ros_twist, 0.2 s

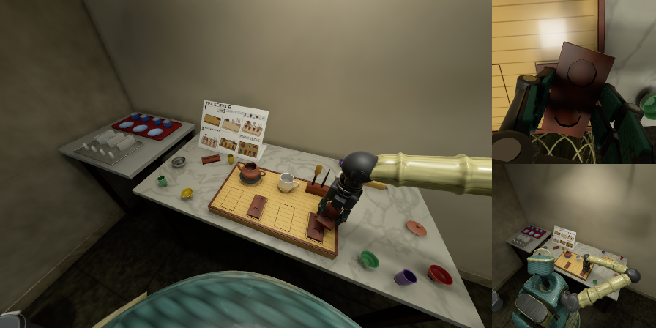R 543 -134 121, 1 0 -100, -35 -94 0, 54. Base. Camera 127 30 655, 69 28 -67, 38 -93 0

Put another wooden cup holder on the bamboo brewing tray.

twist: {linear: {x: -0.077, y: 0.250, z: -0.029}, angular: {x: -0.04, y: 0.00, z: 0.60}}
gripper: {position: 0.045}
cmd_vel: {linear: {x: 0.000, y: 0.000}, angular: {z: 0.00}}
